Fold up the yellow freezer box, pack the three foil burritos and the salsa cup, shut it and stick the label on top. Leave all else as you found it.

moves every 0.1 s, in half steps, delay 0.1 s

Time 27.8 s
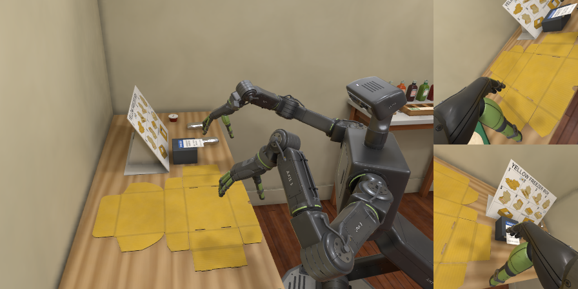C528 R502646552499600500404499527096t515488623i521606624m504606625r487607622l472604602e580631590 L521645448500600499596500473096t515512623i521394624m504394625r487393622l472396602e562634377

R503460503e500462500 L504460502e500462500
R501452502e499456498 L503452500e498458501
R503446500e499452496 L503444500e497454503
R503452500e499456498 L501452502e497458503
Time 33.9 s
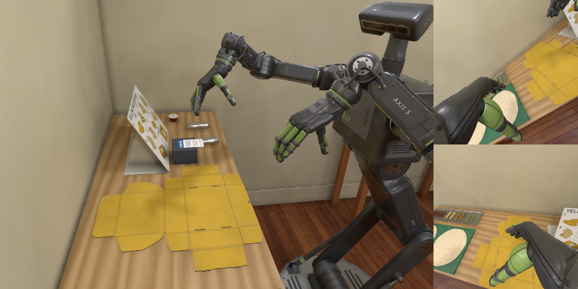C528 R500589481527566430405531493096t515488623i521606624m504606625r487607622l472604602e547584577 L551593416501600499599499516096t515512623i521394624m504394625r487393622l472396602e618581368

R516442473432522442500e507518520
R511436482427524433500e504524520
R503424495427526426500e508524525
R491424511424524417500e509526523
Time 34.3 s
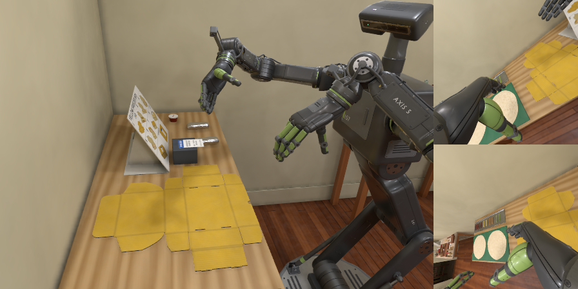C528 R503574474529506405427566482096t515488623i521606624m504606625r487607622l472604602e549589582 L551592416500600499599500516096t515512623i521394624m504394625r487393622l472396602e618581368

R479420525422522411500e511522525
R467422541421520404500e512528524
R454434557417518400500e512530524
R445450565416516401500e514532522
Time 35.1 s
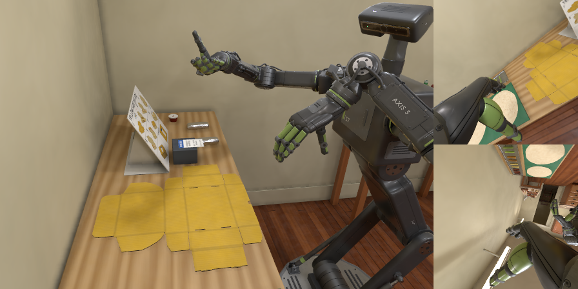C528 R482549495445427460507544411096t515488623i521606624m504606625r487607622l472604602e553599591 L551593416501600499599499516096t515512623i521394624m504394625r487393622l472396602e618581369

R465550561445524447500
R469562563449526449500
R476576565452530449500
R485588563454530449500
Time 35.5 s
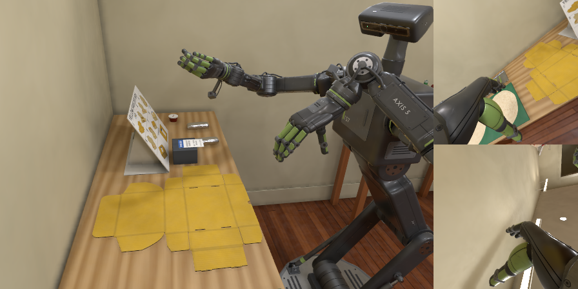C528 R471563512412453505496496400096t515488623i521606624m504606625r487607622l472604602e557611592 L551592416501600499599500516096t515512623i521394624m504394625r487393622l472396602e617581369

R493598563456530448500e518534506
R503606563459530448500e519530507
R515610561463532450500e518530506
R525614557467532449500
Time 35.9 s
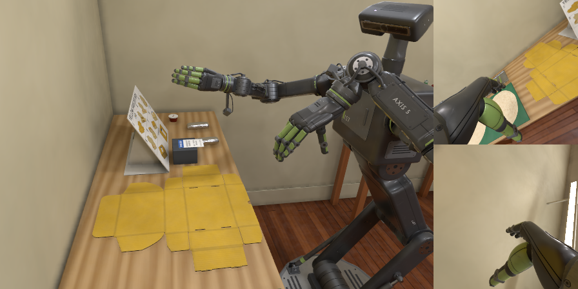C528 R470588527406497535467472410096t515488623i521606624m504606625r487607622l472604602e562619594 L551592416500600499599500516096t515512623i521394624m504394625r487393622l472396602e618581368

R531614558466534448500
R532616559465536443500
R528614558461536439500
R524606550458534438500
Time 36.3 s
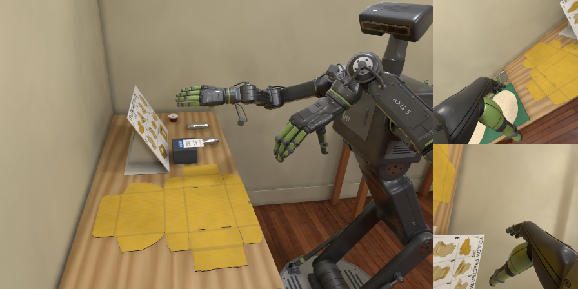C528 R477616540427545551434472430096t515488623i521606624m504606625r487607622l472604602e565625595 L551592416501600499599500516096t515512623i521394624m504394625r487393622l472396602e618581368

R518586537460528447500
R516568525463524453500
R517554517465520456500
R521544509468516462500
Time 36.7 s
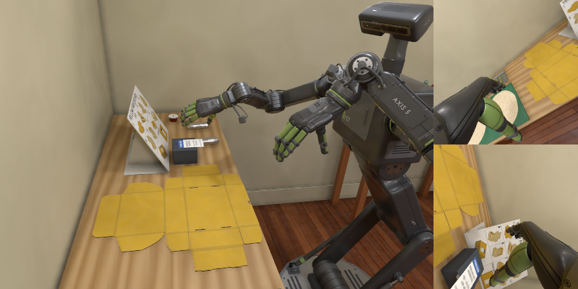C528 R482636547463582543413486453096t515488623i521606624m504606625r487607622l472604602e566628592 L551592416501600499599500516096t515512623i521394624m504394625r487393622l472396602e618581368

R521538503469514466500
R520530502471512469500
R518522500475510474500
R519518497482508479500
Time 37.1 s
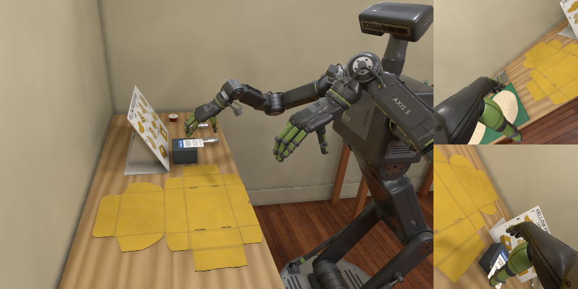C528 R487645547490596525407500464096t515488623i521606624m504606625r487607622l472604602e566629591 L551592416501600499599500516096t515512623i521394624m504394625r487393622l472396602e618581368

R516512497484506482500
R512508498488504486500
R510504499491502492500
R507502499493502495500
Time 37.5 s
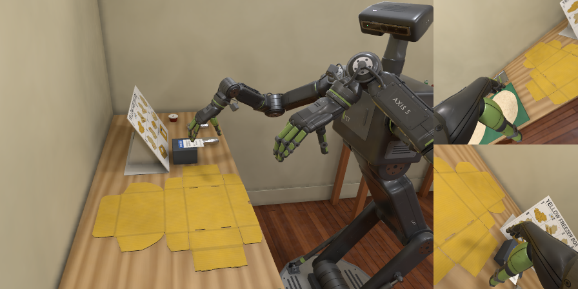C528 R490648546503599514406508467096t515488623i521606624m504606625r487607622l472604602e566630590 L551592416501600499599500516096t515512623i521394624m504394625r487393622l472396602e618581368

hold
R501498502
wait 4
R504496502
hold
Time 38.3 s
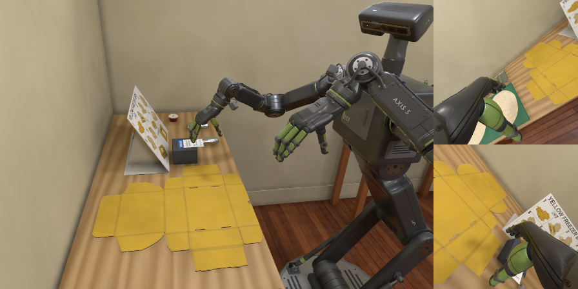C528 R491649546505599512406509468096t515488623i521606624m504606625r487607622l472604602e566630590 L551592416501600499599500516096t515512623i521394624m504394625r487393622l472396602e618581368

hold
R503498503
hold
hold
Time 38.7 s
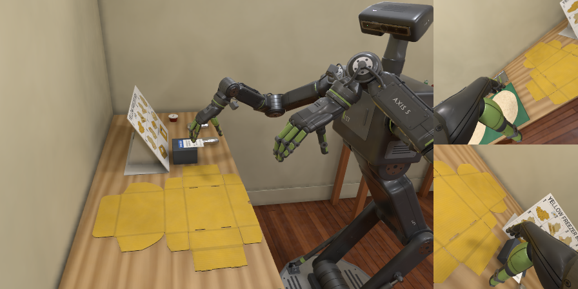C528 R491648546505599512406509468096t515488623i521606624m504606625r487607622l472604602e566630591 L551592416501600499599500516096t515512623i521394624m504394625r487393622l472396602e618581368

R475526495 L475532505499502498500
R447556490 L450568509497504497500
R438570489503498500500 L437582509497506497500
R447570493 L438578511496506498500
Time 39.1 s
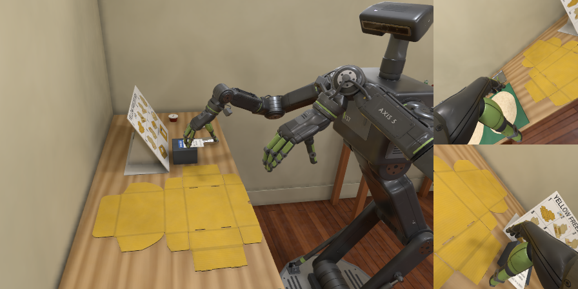C528 R482659545506599513406510467096t515488623i521606624m504606625r487607622l472604602e563632585 L542604417503600498599498513096t515512623i521394624m504394625r487393622l472396602e613585370

R459574495 L442578509496506498500
R473576496 L444578511497506500500
R489546499 L444576511497506500500
R498514501 L442578512496506498500e463526518
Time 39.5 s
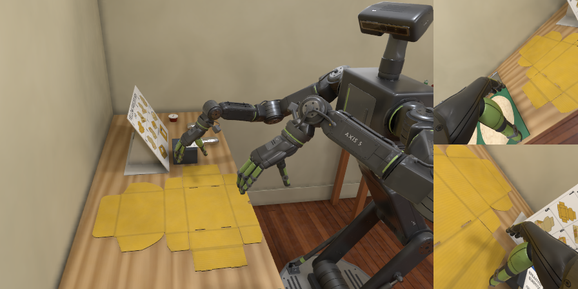C528 R475673544505599514406510467096t515488623i521606624m504606625r487607622l472604602e563634579 L528622419505600495600496508096t515512623i521394624m504394625r487393622l472396602e605592373

L441576511496504498500e457524523
L440576509497504500500e457526526
L441578511497506500500
L441574511497506500500
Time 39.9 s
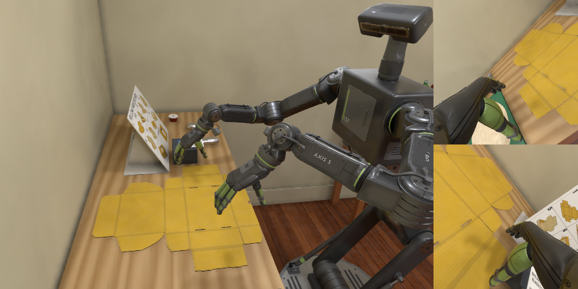C528 R475673544505599514406509467096t515488623i521606624m504606625r487607622l472604602e563635579 L515640421506600493600494504096t515512623i521394624m504394625r487393622l472396602e596597378

L440578509496506498500
L441578508496506498500
L447578508497504500500
L451580507497504500500
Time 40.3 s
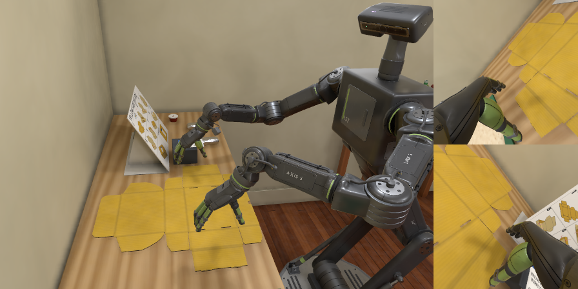C528 R475673544505599514406509467096t515488623i521606624m504606625r487607622l472604602e563635579 L502658423509599490600491500096t515512623i521394624m504394625r487393622l472396602e587605386

L460584505
L471582503e479532537
L487550500
L497514500
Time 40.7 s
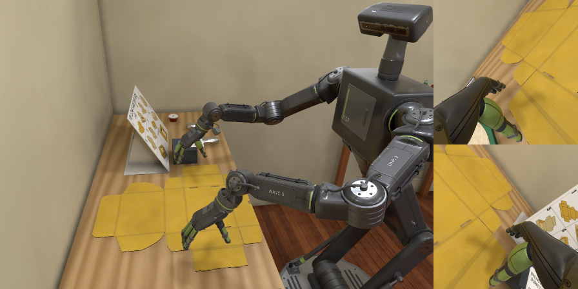C528 R475673544505599514406509467096t515488623i521606624m504606625r487607622l472604602e563635579 L495673423509599489600491499096t515512623i521394624m504394625r487393622l472396602e583611393

hold
hold
L502496499500500500500
hold
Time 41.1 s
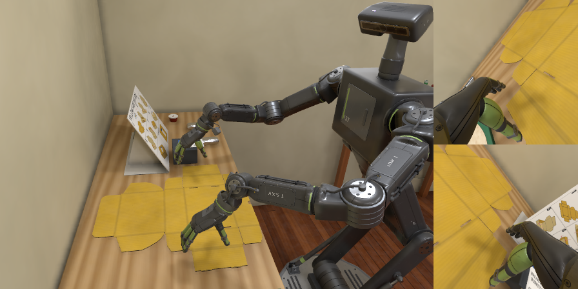C528 R475673544505599514406509467096t515488623i521606624m504606625r487607622l472604602e563634579 L495674423508599489600491499096t515512623i521394624m504394625r487393622l472396602e583612393

R502498499
R500496497
R502496499
hold
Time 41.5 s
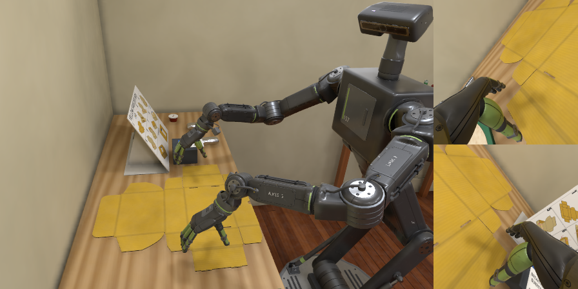C528 R475673543505599514406509467096t515488623i521606624m504606625r487607622l472604602e563634579 L495674423509599489600491499096t515512623i521394624m504394625r487393622l472396602e582612394

hold
L503498500
Le500510506
Le505528509
Le507542515
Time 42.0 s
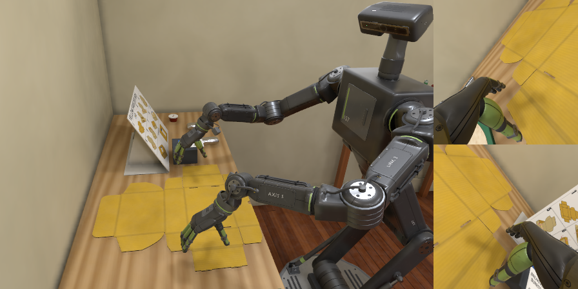C528 R475673543505599514406509467096t515488623i521606624m504606625r487607622l472604602e563634579 L495674423508599489600491499096t515512623i521394624m504394625r487393622l472396602e583614394

Le507546518
Le507546520
Le507546523
Le506542526
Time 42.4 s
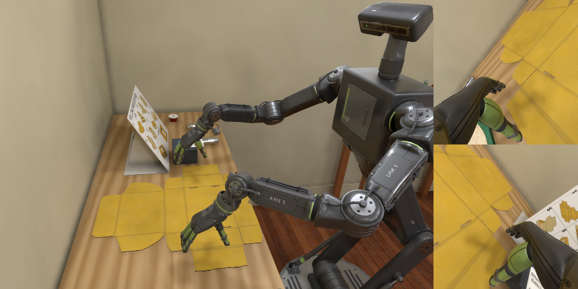C528 R475673543505599514406509467096t515488623i521606624m504606625r487607622l472604602e563634579 L495674423509599489600491499096t515512623i521394624m504394625r487393622l472396602e585624398

Le505542530
Le504540533
Le504538536
Le502536540
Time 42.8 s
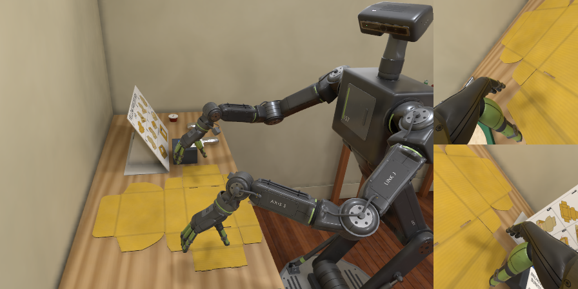C528 R475673543505599514406509467096t515488623i521606624m504606625r487607622l472604602e563634579 L495674423508599489600491499096t515512623i521394624m504394625r487393622l472396602e587633404

Le501534541
Le500528537
hold
L503498500
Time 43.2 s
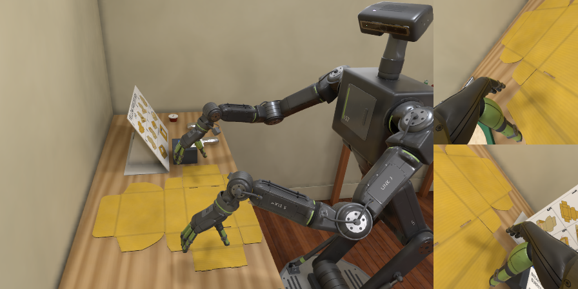C528 R475673543505599513406509467096t515488623i521606624m504606625r487607622l472604602e563634579 L495674424509599489600491499096t515512623i521394624m504394625r487393622l472396602e588639411

hold
hold
R504534499 L503532497
R504568499 L505564496
R506572498 L504568499
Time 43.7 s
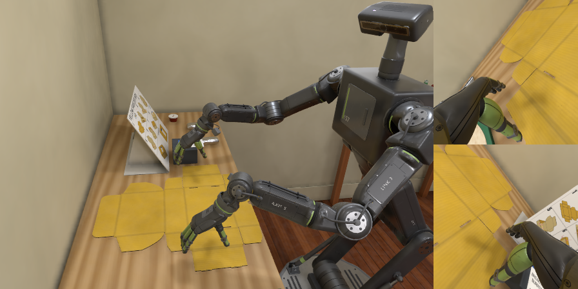C528 R475679543505599513406509467096t515488623i521606624m504606625r487607622l472604602e564637578 L495679423509599489600491499096t515512623i521394624m504394625r487393622l472396602e589641412

R503554497 L503550500
R504528499 L503526500
R504508502
hold
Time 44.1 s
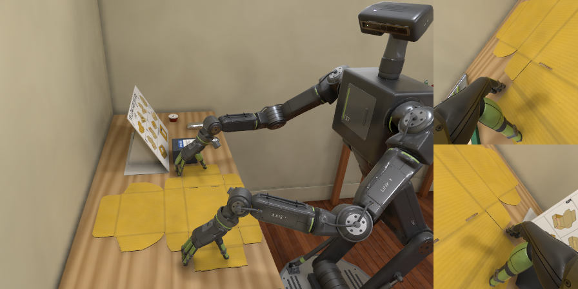C528 R475688543504599513406508467096t515488623i521606624m504606625r487607622l472604602e565639577 L495687423507599489600493499096t515512623i521394624m504394625r487393622l472396602e590643413

R501506502500502497500
hold
Lm501499501
R506506500m500501501 L506508498
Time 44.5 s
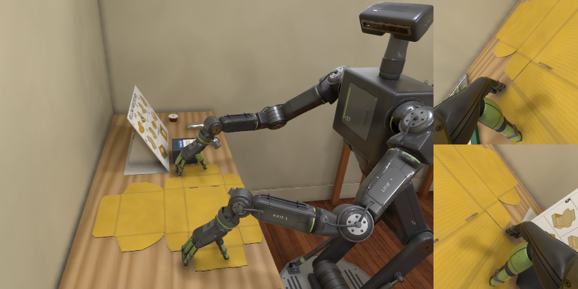C528 R475688543503599513406507467096t515488623i521606624m504606625r487607622l472604602e565639576 L495687423506599489600493499096t515512623i521394624m504395625r487393622l472396602e590643413

R519504497 L519506494m501498501
R533502493 L535504489
R547500484 L548502483
R556500479m502496501 L554502477m500505501
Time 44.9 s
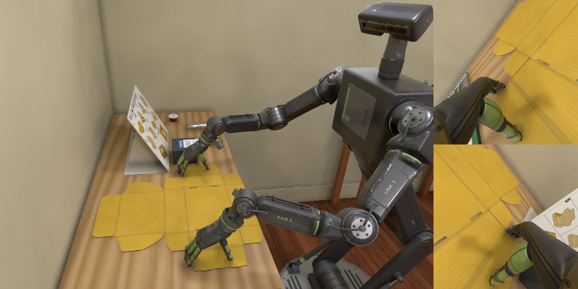C528 R480688541503599513406507468096t515488623i521606624m503610625r487607622l472604602e569641579 L500687421507599489600493499096t515512623i521394624m505388625r487393622l472396602e595645409

R560500478 L559502476m500506501
R563500481m502495501 L563502478m499507501
R565502487500498497500 L566502486m499507501
R564502495m501496501 L569502494
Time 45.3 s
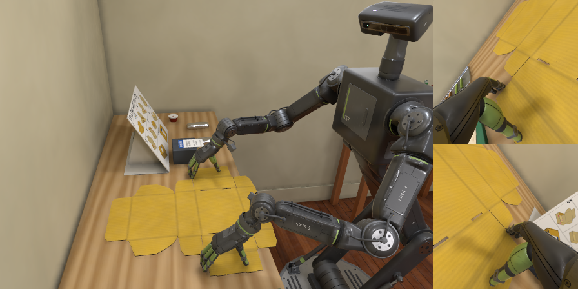C528 R493688537503599513406507467096t515488623i521606624m505607625r487607622l472604602e576646584 L513687417507599489600493499096t515512623i521394624m504392625r487393622l472396602e607648403

R566502504 L565502502
R565502508 L563502507m500504501
R559502510m500496500 L559502508
R550502510i500499500 L552502509i500501500
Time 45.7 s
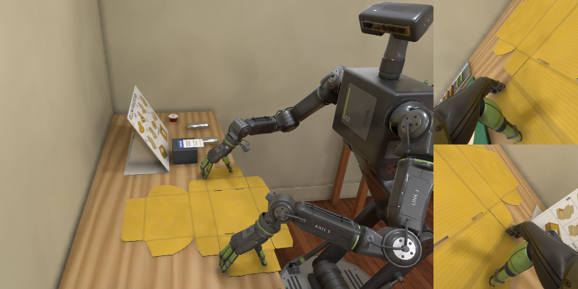C528 R506688539503599513406507467096t515488623i521606624m505607625r487607622l472604602e584648590 L525687418507599489600493499096t515512623i521394624m503394625r487393622l472396602e618650398

R531502505 L532502504m501504501
Lm501503501
Rm500498501
hold
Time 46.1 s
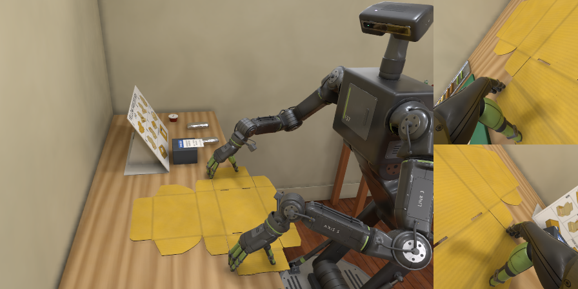C528 R509688539503599513406507467096t515488623i521606624m505605625r487607622l472604602e587648592 L529687419507599489600493499096t515512623i521395624m504394625r487393622l472396602e620650398

R503496500m499499501 L504498502500502497500t500495501i500508501m501508500r500506500l500504502
R497470500498504494500 L505478509499506498500t500488501i500516501m500512500r500512500l500509505
R489442499492506494500m499500500 L504456517497512500500t500485501i500505501m500512500r500512500
R483442499486512493500m500502499 L506458526497520503500t500487500i500497500m500512500r500512500l500506503
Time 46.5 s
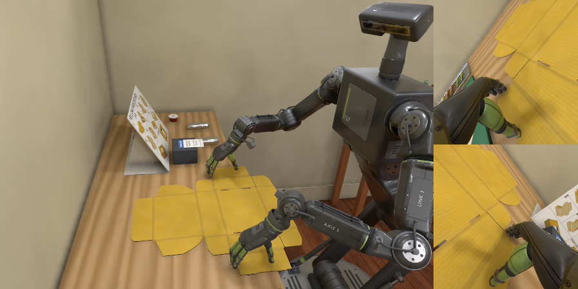C528 R508682539506599510405509469096t515488623i521605624m504604626r487607622l472604602e584647592 L529683421507599488600493494080t515501624i521406625m504406625r488404622l472403606e619649397

R480460498482518489500 L513474537495528504500t500488500m500512500r500512500l501509503
R478476495478520487500 L516486541495532507500t500497500i500501500m500503500r500504500
R476484497476522487500 L518492543495532507500t500491500i500510501m500500499r500503500
R476486497476522487500 L518494543494534508500t500496500i500505500m500505500r500505500l500505500
